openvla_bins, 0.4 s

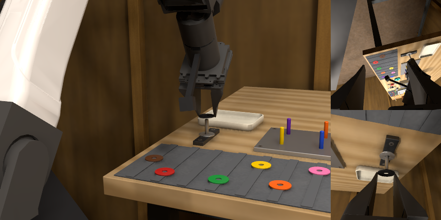R 77 1 797, 23 62 75, -94 -7 34, 28. L -223 -114 769, 55 83 6, 47 -37 80, 75. Camera 249, -3 -97 -24

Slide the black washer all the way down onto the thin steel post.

128 133 130 129 128 127 86 128 128 128 128 128 128 255
